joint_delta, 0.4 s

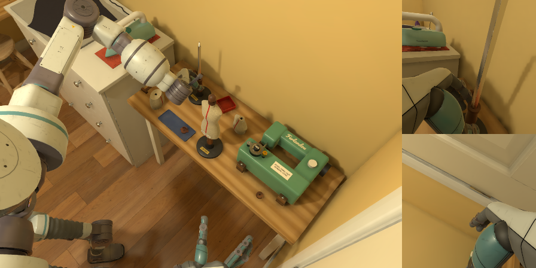R joints 27 17 -9 136 19 -31 95, 642 -82 1022, 50 86 12, 86 -50 1, 119, tips 21 -14 152, 30 130 154, 6 130 155. L joints -27 104 29 115 -143 88 -1, 629 648 861, 57 28 -77, 43 -90 -1, 39, tips 21 -28 153, 34 -88 154, 9 -88 154. Torso joints 394. Base. Camera 544 -291 1930, 6 52 -85, 99 -10 0

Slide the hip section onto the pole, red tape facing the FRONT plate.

L573423498582503579463513t500508500i500493500m500493500 B500500500
